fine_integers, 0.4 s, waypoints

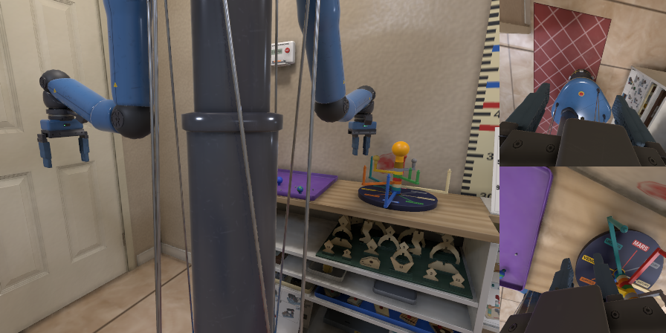R 410 -582 157, 0 -1 -100, -12 -99 1, 32. L 279 451 186, 2 3 -100, 76 -65 0, 94. Base. Camera -613 29 339, 97 -15 -21, -15 -99 -1
40961,-58224,15657,31302,-1834,-12,3227,27894,45066,18598,-28357,-13155,-456,9400,0,0,0

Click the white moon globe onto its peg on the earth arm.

46356,-44672,12413,30961,-5258,94,3227,27869,45040,18613,-28354,-13155,-456,9400,4,-18,1
